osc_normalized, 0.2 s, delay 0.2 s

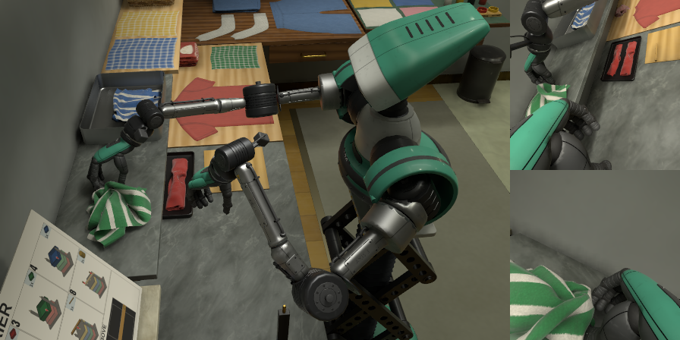R 740 9 373, 10 34 -93, 99 8 13, 26, tips 15 26 124, 21 67 125, 4 67 125, -12 68 121, -27 70 109. L 462 128 412, -8 9 -99, -69 71 12, 45, tips 15 -17 124, 21 -77 125, 4 -77 125, -13 -77 122, -28 -79 110. Base. Camera 429 913 1210, -6 -75 -66, -100 8 0

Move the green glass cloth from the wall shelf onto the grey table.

[0.001, 0.003, -0.004, 0.000, 0.000, 0.000, 0.46, 0.000, 0.000, 0.000, 0.000, 0.000, 0.000, 0.000, 0.000, 0.000, 0.000, 0.000, 0.000, 0.000, 0.000, 0.000, 0.000, 0.000, 0.000, 0.000, 0.000, 0.000, 0.06, 0.000, 0.000, 0.000, 0.000, 0.000, 0.000, 0.000, 0.000, 0.000, 0.000, 0.000, 0.000, 0.000, 0.000, 0.000, 0.000, 0.000, 0.000]
